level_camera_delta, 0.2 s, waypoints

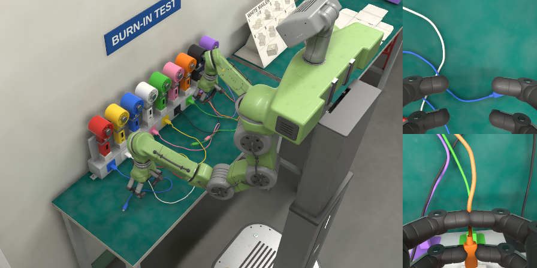R 52 1435 1562, -14 99 10, -65 -1 -76, 0, tips 19 -5 130, 18 5 130, -18 12 129, -18 -10 128. L -170 1422 1046, 0 100 0, -61 0 -79, 38, tips 18 27 131, 18 -27 131, -18 -27 130, -18 27 130. Base. Camera 1531, 2 73 68, 100 -3 0

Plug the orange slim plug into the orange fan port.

R488501507500500502500t500521481i500469471m500470475r500530476 L500500500500500500501t501501500i500500500m500500500r500500500 B500500500
